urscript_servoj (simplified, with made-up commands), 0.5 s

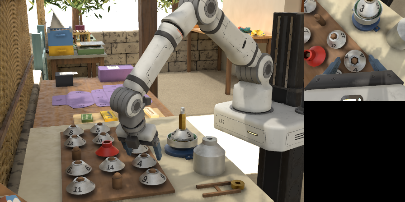R joints -10 50 85 -12 72 -17, 577 49 44, -41 -28 -87, -57 82 0, 89. Torso joints 509. Camera 1128 961 511, -52 -81 -27, -84 54 -1
servoj([-0.1814, 0.8800, 1.4873, -0.2155, 1.2616, -0.3047])
rq_move(49)
set_torso([0.509])

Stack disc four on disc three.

servoj([-0.1824, 0.9151, 1.4865, -0.2177, 1.2266, -0.2960])
